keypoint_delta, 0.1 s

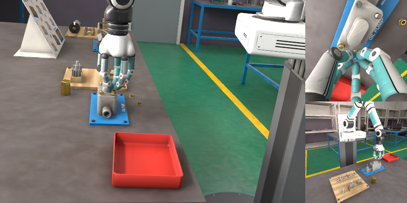R -82 333 1016, 0 100 0, 94 0 -33, 13, tips 0 -15 146, 14 -5 146, 8 11 146, -9 11 146, -14 -5 146. Camera 441, 3 35 94, 100 -9 0

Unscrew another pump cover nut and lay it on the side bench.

R499498500503501518498501483t500497500i503499500m502503501r498503500l496499500
